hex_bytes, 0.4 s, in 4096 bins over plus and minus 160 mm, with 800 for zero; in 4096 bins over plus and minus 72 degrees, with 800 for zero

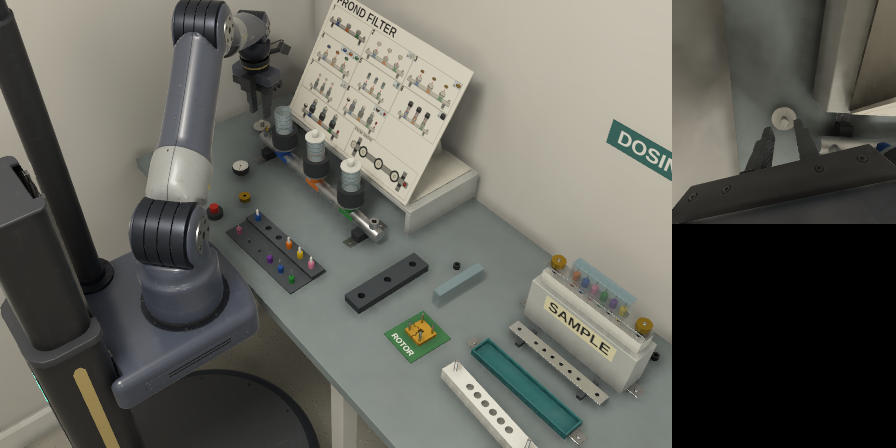R -189 1036 1437, 1 100 0, 85 -1 -53, 30. Base. Camera 1892, 0 70 71, 100 1 0

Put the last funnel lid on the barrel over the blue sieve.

80280587B800800800BA8800800800
